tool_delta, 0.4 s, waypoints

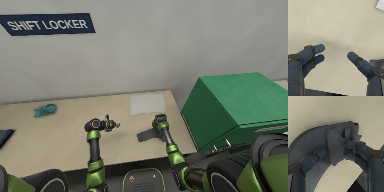R 152 898 345, 33 91 -24, 74 -41 -53, 38, tips 0 -28 145, 12 27 146, -12 27 147. L -256 780 340, -3 97 26, 96 -5 29, 45, tips 0 32 146, 12 -30 147, -12 -31 147. Base. Head -5 48. Camera 1732, 0 74 67, 100 0 0

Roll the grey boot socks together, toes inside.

R500484488522500500502t500499500i500500500m500500500 L500500500500500500501t500500500i500500500m500500500 B500500500 E501500
